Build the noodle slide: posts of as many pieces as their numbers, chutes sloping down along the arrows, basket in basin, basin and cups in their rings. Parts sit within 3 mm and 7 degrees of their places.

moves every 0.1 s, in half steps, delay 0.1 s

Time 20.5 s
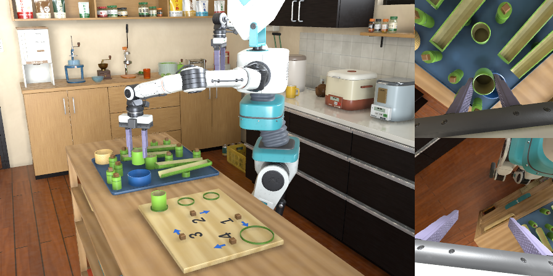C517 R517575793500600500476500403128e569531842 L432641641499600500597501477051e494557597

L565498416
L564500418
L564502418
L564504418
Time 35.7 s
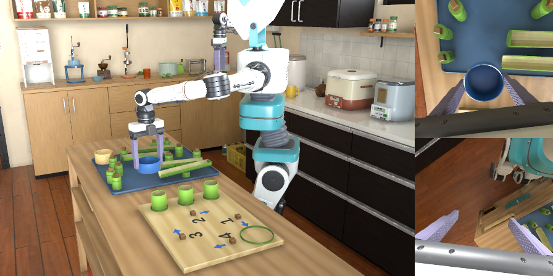C517 R517575793500600500476500403128e569531842 L445641618500600500580500560092e508559587

L575486421
L575488421
L575490421e594540482
L575492421
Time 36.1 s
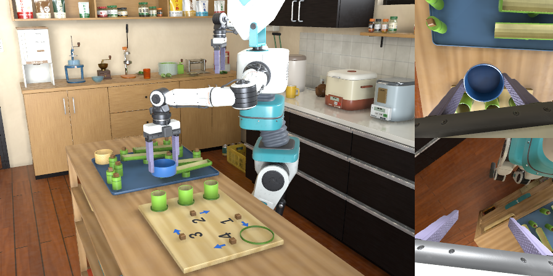C517 R517575793500600500476500403128e569531842 L461638601500600500580500560092e530566578

L573494422
L575496421
L575496421
L575496421e573524511
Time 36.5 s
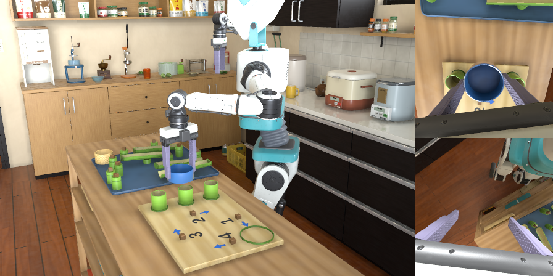C517 R517575793500600500476500403128e569531842 L478637583500600500580500560092e551574577

L576498419e568524515
L575502421e558516515
L575504421e555508515
L575504421e548504515
